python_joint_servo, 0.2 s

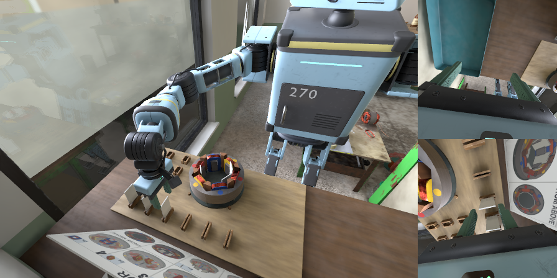R joints 91 41 -78 59 -100 90 -73, 587 -390 975, -1 0 -100, 100 -1 -1, 48. L joints 116 45 -77 70 -88 115 -154, 530 371 1228, 0 0 -100, 0 -100 0, 110. Torso joints 498. Base. Camera 840 -101 1474, -71 -33 -63, -39 92 -5
right.servo_j([1.587, 0.724, -1.365, 1.033, -1.738, 1.562, -1.270])
right.gripper.move(0.048)
left.servo_j([2.024, 0.793, -1.337, 1.227, -1.540, 2.004, -2.682])
left.gripper.move(0.110)
torso.move(0.498)
base.move(0.000, 0.000, 0.000)

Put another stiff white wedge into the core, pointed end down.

right.servo_j([1.562, 0.726, -1.367, 1.037, -1.745, 1.528, -1.277])
left.servo_j([2.024, 0.794, -1.337, 1.228, -1.540, 2.005, -2.681])
